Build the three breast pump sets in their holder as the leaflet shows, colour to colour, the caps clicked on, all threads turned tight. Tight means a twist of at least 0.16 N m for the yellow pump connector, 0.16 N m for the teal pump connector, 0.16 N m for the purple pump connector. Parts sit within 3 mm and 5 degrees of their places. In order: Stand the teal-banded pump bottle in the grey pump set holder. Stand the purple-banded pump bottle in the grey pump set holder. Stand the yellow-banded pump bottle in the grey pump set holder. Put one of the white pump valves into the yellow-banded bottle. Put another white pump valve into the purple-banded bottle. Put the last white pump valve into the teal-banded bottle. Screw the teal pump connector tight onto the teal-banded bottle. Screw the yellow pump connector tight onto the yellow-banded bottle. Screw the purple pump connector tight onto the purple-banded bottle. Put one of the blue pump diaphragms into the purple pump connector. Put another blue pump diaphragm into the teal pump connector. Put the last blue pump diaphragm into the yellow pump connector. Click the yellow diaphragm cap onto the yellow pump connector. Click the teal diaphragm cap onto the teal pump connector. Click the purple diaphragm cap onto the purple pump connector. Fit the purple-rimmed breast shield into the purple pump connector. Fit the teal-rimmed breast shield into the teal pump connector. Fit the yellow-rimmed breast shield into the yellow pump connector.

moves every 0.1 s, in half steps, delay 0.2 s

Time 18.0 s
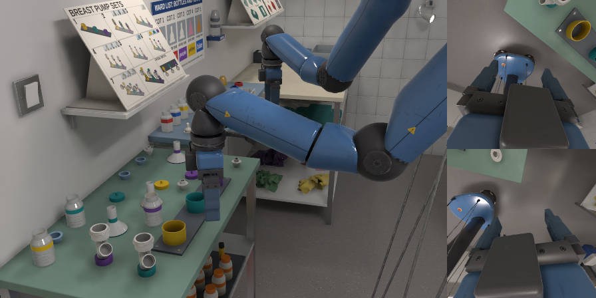C523 R537614625500600500490500600094e574572555 L490614453500600500490500600094e562572423

hold
B502497497
B507489489
B513478479
B519468469
B524459461
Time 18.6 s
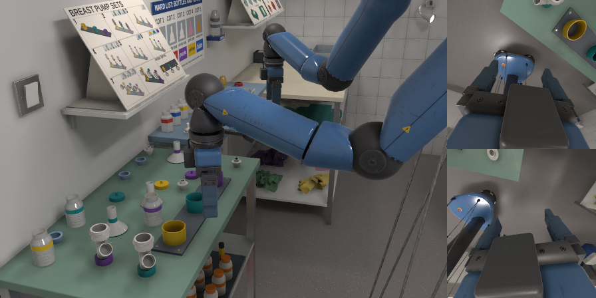C523 R540613628500600501493499600094e574572558 L488614457500600501493499600094e560572425

B527452455
B529448451
B530446448
B530447448
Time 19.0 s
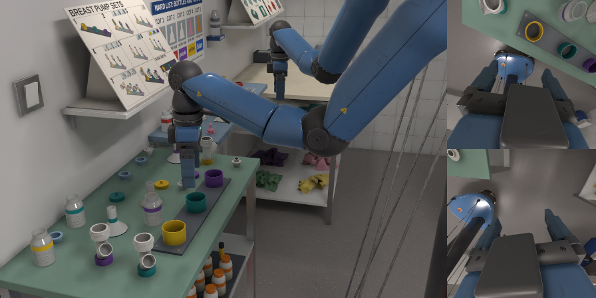C523 R548614657500600500505500600094e575572579 L476614494500600500505500600094e546572449

R505496496 B528449450
L503498497 B526454455
B523461461
B519469469
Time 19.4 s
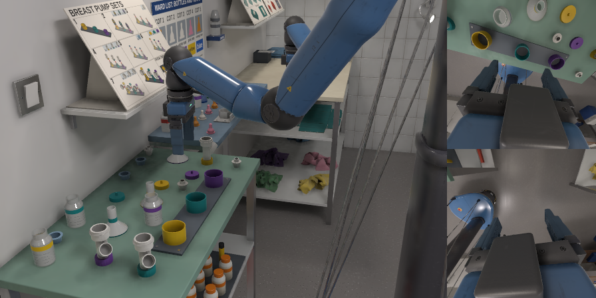C523 R566615689500600500521500598094e579572609 L469614540500600500521500598094e530572485

B513478478
B506489489
hold
hold
